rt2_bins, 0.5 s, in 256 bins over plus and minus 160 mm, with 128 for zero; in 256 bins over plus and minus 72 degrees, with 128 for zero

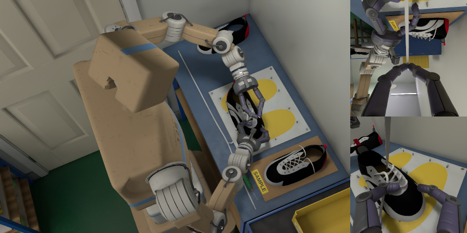R 423 1 52, 64 62 -46, 65 -75 -12, 34, tips 0 -26 130, 0 25 131. L 414 -7 190, -2 -95 -30, 100 -2 0, 0, tips 0 6 148, 0 -9 149. Base. Camera 51 -580 1660, 5 43 -90, 92 -37 -12

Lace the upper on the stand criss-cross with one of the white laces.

0 128 128 128 128 128 128 185 128 128 128 128 128 128 127 123 134 128 128 128 255 128 128 128 128 128 128 128 128 128
